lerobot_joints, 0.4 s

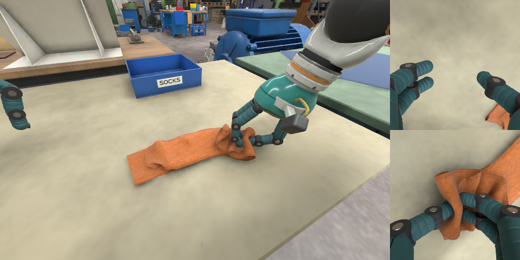R joints 62 84 -86 137 53 -48 33, 317 -237 19, 22 23 -95, 65 69 31, 4, tips 0 -9 141, 12 12 144, -12 13 144. L joints 88 56 -82 101 -90 78 0, 458 165 101, 0 0 -100, 44 -90 0, 54, tips 0 36 145, 12 -35 147, -12 -35 147. Torso joints 481. Base. Head -28 42. Camera 182 -39 243, 66 -35 -67, -47 -88 0
{"right_j1.pos": 62.2, "right_j2.pos": 84.3, "right_j3.pos": -85.9, "right_j4.pos": 137.0, "right_j5.pos": 53.0, "right_j6.pos": -48.4, "right_j7.pos": 32.5, "right_grip.pos": 3, "right_thumb_x.pos": 0.0, "right_thumb_y.pos": -9.2, "right_thumb_z.pos": 141.1, "right_index_x.pos": 11.5, "right_index_y.pos": 11.8, "right_index_z.pos": 143.9, "right_middle_x.pos": -11.5, "right_middle_y.pos": 12.6, "right_middle_z.pos": 144.0, "left_j1.pos": 87.7, "left_j2.pos": 56.3, "left_j3.pos": -82.1, "left_j4.pos": 101.5, "left_j5.pos": -90.1, "left_j6.pos": 77.8, "left_j7.pos": -0.3, "left_grip.pos": 43, "left_thumb_x.pos": 0.0, "left_thumb_y.pos": 36.4, "left_thumb_z.pos": 145.3, "left_index_x.pos": 11.5, "left_index_y.pos": -35.0, "left_index_z.pos": 146.6, "left_middle_x.pos": -11.5, "left_middle_y.pos": -35.2, "left_middle_z.pos": 146.7, "t1.pos": 481.3, "forward.pos": 0.0, "left.pos": 0.0, "turn_left.pos": 0.0, "pan.pos": -28.0, "tilt.pos": 42.1}

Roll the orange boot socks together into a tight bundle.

{"right_j1.pos": 60.8, "right_j2.pos": 84.9, "right_j3.pos": -85.5, "right_j4.pos": 137.0, "right_j5.pos": 50.8, "right_j6.pos": -46.0, "right_j7.pos": 33.3, "right_grip.pos": 0, "right_thumb_x.pos": 0.0, "right_thumb_y.pos": -1.7, "right_thumb_z.pos": 139.3, "right_index_x.pos": 11.5, "right_index_y.pos": 3.8, "right_index_z.pos": 142.0, "right_middle_x.pos": -11.5, "right_middle_y.pos": 4.6, "right_middle_z.pos": 142.0, "left_j1.pos": 87.7, "left_j2.pos": 56.2, "left_j3.pos": -82.1, "left_j4.pos": 101.4, "left_j5.pos": -90.1, "left_j6.pos": 77.8, "left_j7.pos": -0.3, "left_grip.pos": 43, "left_thumb_x.pos": 0.0, "left_thumb_y.pos": 36.6, "left_thumb_z.pos": 145.2, "left_index_x.pos": 11.5, "left_index_y.pos": -34.7, "left_index_z.pos": 146.6, "left_middle_x.pos": -11.5, "left_middle_y.pos": -34.9, "left_middle_z.pos": 146.6, "t1.pos": 481.1, "forward.pos": 0.1, "left.pos": 0.0, "turn_left.pos": 0.0, "pan.pos": -27.9, "tilt.pos": 42.1}
